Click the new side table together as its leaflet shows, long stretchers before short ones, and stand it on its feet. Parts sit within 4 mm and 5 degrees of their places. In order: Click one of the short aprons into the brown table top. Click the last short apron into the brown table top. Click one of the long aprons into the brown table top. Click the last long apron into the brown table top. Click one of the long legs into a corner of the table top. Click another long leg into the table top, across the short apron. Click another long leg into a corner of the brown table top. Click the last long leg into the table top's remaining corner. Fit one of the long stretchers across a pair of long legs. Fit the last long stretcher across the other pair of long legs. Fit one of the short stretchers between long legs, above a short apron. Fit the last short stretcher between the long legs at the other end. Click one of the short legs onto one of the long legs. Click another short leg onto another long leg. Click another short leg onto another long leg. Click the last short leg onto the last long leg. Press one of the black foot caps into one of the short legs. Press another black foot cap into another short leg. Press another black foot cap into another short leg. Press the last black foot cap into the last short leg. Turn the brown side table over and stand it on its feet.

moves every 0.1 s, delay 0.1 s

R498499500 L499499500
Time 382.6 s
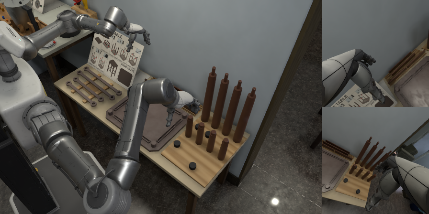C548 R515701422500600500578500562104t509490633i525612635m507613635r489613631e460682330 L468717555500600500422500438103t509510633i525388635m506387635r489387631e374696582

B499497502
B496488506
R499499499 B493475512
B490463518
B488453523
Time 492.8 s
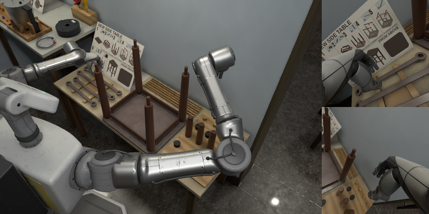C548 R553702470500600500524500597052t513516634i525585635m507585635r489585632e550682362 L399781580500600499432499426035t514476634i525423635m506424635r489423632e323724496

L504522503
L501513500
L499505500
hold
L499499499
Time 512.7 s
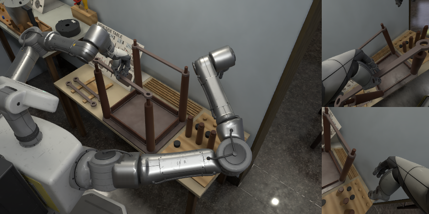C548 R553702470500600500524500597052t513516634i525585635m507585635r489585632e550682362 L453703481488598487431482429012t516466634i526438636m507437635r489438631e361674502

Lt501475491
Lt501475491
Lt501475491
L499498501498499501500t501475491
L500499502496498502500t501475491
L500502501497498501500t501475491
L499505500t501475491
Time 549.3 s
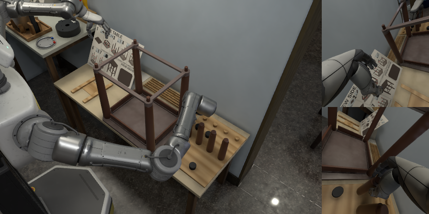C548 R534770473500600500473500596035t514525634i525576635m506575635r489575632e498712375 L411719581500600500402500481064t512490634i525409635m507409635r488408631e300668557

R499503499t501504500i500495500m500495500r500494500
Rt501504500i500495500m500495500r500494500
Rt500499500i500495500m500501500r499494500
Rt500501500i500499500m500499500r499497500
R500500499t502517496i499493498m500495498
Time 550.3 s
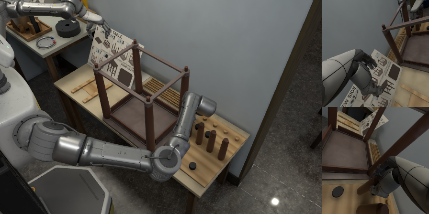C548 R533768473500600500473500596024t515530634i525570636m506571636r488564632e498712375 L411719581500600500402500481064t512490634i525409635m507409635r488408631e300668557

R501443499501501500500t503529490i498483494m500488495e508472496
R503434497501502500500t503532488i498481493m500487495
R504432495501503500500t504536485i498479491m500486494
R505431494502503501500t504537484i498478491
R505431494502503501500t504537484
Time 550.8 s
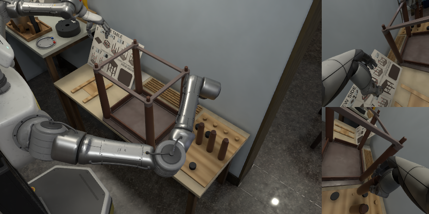C548 R535738472501600502476498597023t515531634i525569635m506571636r488564632e502699371 L411719581500600500402500481064t512490634i525409635m507409635r488408631e300668557

R505431494502503501500t504537484m500485494e504467501
R505431494502504500500t504537485e504466504
R506431494502504500500t503534487i496480493m499486495e502468505
R505432495502504501500t502526491i497485495m499488496e501468509
R502432497502504501500t502526491e500467511
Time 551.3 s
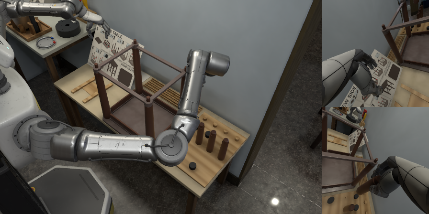C548 R538701469500600506482494598023t515531634i525569635m506571636r488564632e504682370 L411719581500600500402500481064t512490634i525409635m507409635r488408631e300668557

R498432501502504500500t502528490i498483494m500488495
R489435509502504500500t503532488i497481493m500486494
R480441519502505500500t503535486i497479492m499485494
R469453530503505500500t504537484i497478491
R460467539503505500500t504537484
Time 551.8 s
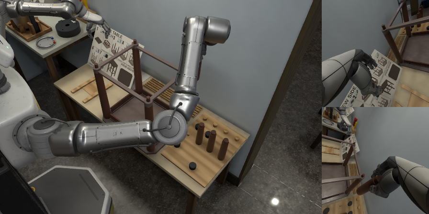C548 R533668475500600510491490599023t515531634i526569635m506571636r488564632e503665377 L411719581500600500402500481064t512490634i525409635m507409635r488408631e300668557

R455483544503504500500t504536484m500485493e497491528
R452494546503504500500t503536485i496479492e496496527
R451501546503504500500t503536485m500484493e496500530
R452504546503503500500t503536485e495502534
R452505547503503500500t504536485e493502537
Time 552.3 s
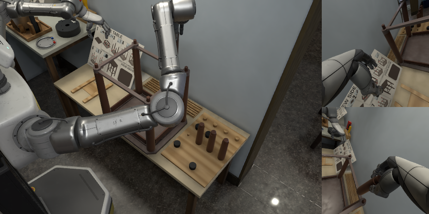C548 R509662500501599514499486599022t515531634i526568635m506571636r488564632e501660391 L411719581500600500402500481064t512490634i525409635m507409635r488408631e300669557

R451506547503503500500t504536485e491503538
R451506546503503500500t504536485e488502541
R452505546503504501500t504536485e485501543
R452506546503504501500t504536485e482501544
R452505546503503500500t504536485
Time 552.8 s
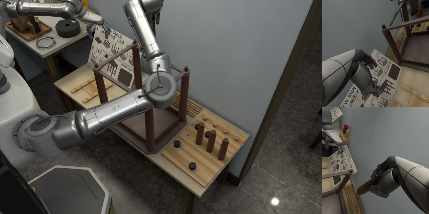C548 R484666526501598517505483598022t515531634i526569635m506571636r488564632e496660412 L411719581500600500402500481064t512490634i525409635m507409635r488408631e300668557

R455506543503503499500t504536485
R459506539503503500500t504536485
R469510529502502500500t504536485
R480513519t504536485
R491513508501501500500t504536485
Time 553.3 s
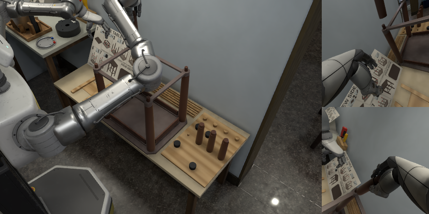C548 R464670547502598520509480598022t515531634i526569635m506571636r488564632e485660432 L411719581500600500402500480064t512490634i525409635m507409635r488408631e300668557

R498509501t504536485
R500504498t504536485
R500501498501500500500t504536485
Rt504536485i496478491
Rt504536485
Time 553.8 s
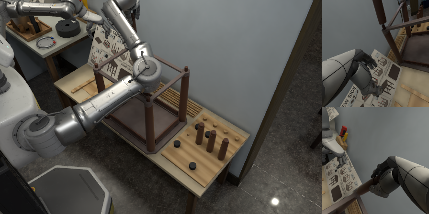C548 R462674549502598521510479597022t515531634i526568635m506571636r488564632e484663434 L411719581500600500402500481064t512490634i525409635m507409635r488408631e300668557

Rt504536485
Rt504536485
Rt504536485
R501498497t504536485
Rt504536485
Rt504536485
Rt504536485
Rt504536485
R499501499t504536485
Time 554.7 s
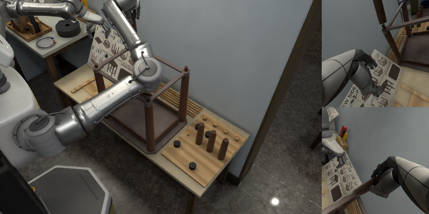C548 R463674548502598521510479597022t515531634i526569635m506571636r488564632e484663434 L411719581500600500402500481064t512490634i525409635m507409635r488408631e300668557

R498505499501500499500t504536485
R498506500t504536485
R499503502t504536485
R500500503t504536485
R500499504499500499500t504536485
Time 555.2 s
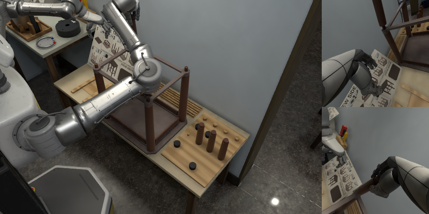C548 R462676550503598522510478597022t515531634i526569635m506571636r488564632e484664434 L411719581500600500402500481064t512490634i525409635m507409635r488408631e300668557

R501500505497500500500t504536485
R501500506495500500500t503536485
R501501508493500500500t503536485
R500500509491500501500t503536485
R500502509491501501500t503536485
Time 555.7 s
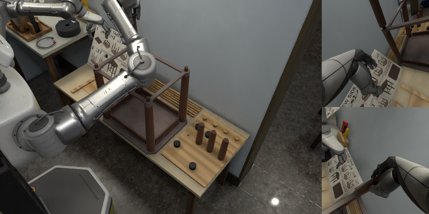C548 R463677553503599512510488599022t515531634i526569635m506571636r488564632e480661440 L411719581500600500402500481064t512490634i525409635m507409635r488408631e300668557

R501504507493501500500t503536485
R501506504496500500500t503536485
R500509500498500500500t503536485
R500509498t503536485
R500509498t503533487i496480492m500485493e500503502
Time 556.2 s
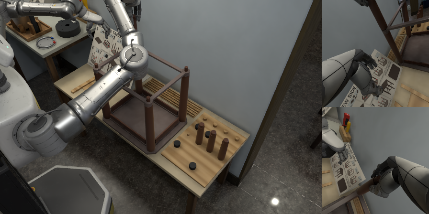C548 R463680556501600502511498599022t515531634i526568635m506571636r488564632e473659446 L411719581500600500402500481064t512490634i525409635m507409635r488408631e300668557

R500510499t502527491i497483494m500487495
R500511499t503531488i497481493m500486494
Rt503535486i497479492m500485494
Rt504538484m499487495
Rt504537484
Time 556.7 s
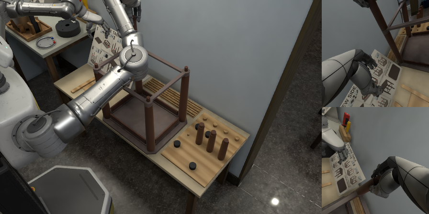C548 R463681556502600503511497599022t515531634i526568635m507571635r488564632e473659446 L411719581500600500402500481064t512490634i525409635m507409635r488408631e300668557

R500510499t504537484
Rt504537484m500486495
R500507499500500500500t504537484
R500501498t504537484
R500498497t504537484
R500495497t504537484
R499494497t504537484
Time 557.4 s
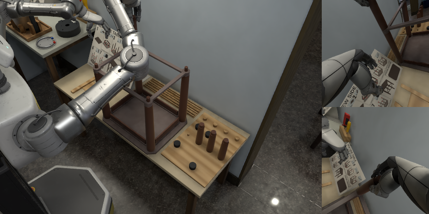C548 R463681556502600502510497599022t515532634i526569635m506571636r488564632e473659446 L411719581500600500402500481064t512490634i525409635m507409635r488408631e300669557

Rt504537484
Rt504537484
Rt504537484
Rt504536484
R499496498t502519494i498489497m500492498
R500498498t500499500i500499500m500499500
Ri500501500m500501500r500501500
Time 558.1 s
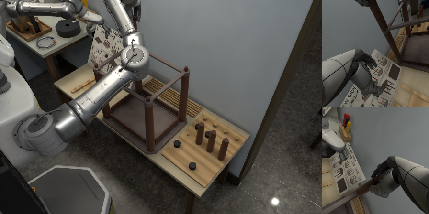C548 R463680556502600503510497599024t515531634i526570636m506572636r488564632e474658445 L411719581500600500402500481064t512490634i525409635m507409635r488408631e300668557

R500497498
R499491498t500500499i500500499m500501499r500502500
R500481498i500500499r500502500
R503469495t499496500i500505500m500504500r500505500
R508458489500501500500t499492500i499509500m500507500r500511500
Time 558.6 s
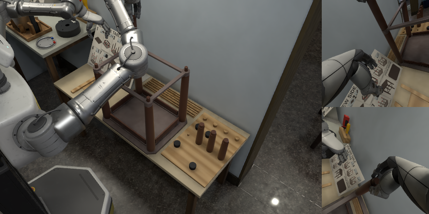C548 R463675555502600503510497599028t515529633i526571635m506574636r488566632e472656446 L411719581500600500402500481064t512490634i525409635m507409635r488408631e300668557

R519461477500502500500t498491500i499510500m500509499r500515500
R533478462500503500500t499491500i499508500m500508499r500514500e524491472
R543493451500504500500i500505500m500504500
R547498448500504501500
R546498448499504501500
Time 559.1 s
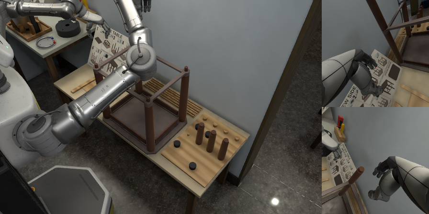C548 R478662539502600503516496599051t513517633i525584635m506585635r488584632e481649434 L411719581500600500402500481064t512490634i525409635m507409635r488408631e300668557

R545498449499504500500
R545497449499505500500e523502458
R546498449499505501500
R546498448499504501500
R546498448499504501500
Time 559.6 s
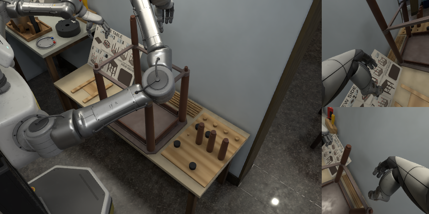C548 R502661512502600503524497597052t513516633i525585635m506585636r488585632e495652410 L411719581500600500402500481064t512490634i525409635m507409635r488408631e300668557

R546497449499504500500
R545497449499504500500
R544499449499505500500e507501465
R545503449499505501500e505502464
R544511451499505501500
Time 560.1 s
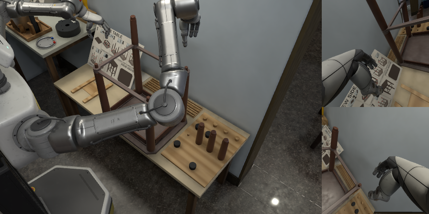C548 R525660485501600502531498595052t513516633i525585635m506585636r488585632e501655388 L411719581500600500402500481064t512490634i525409635m507409635r488408631e300668557

R542521453499506500500
R536534459499506500500
R529546467500506500500
R521556476500506500500
R513562484499505500500e501527478
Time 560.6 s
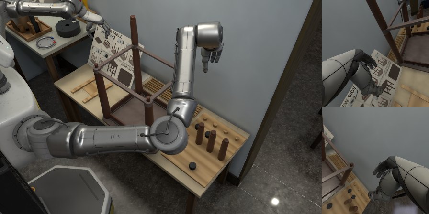C548 R544678464501600501541498591052t513516633i525585635m506585636r488585632e502663368 L411719581500600500402500481064t512490634i525409635m507409635r488408631e300668557

R506565492499505500500e500527483
R501566497500505500500
R499566499500504500500
R499567499500504500500
R499566499500504500500
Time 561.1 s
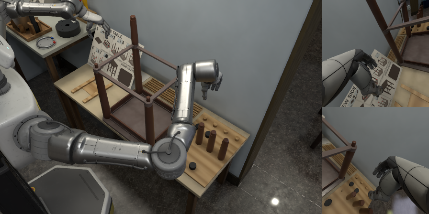C548 R547713461501600500549500587052t513516633i525585635m506585636r488585632e502678358 L411719581500600500402500481064t512490634i525409635m507409635r488408631e300669557

R499567499500504500500
R498565500500504500500
R499561500500504500500e496530502
R499552499500503500500
R499540499
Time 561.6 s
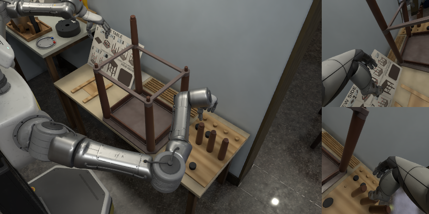C548 R547747461500600499555501583052t513516633i525585635m506585636r488585632e501695357 L411718581500600500402500481064t512490634i525409635m507409635r488408631e300669557

R499528499501501500500
R499516499
R499507499
hold
R500500500
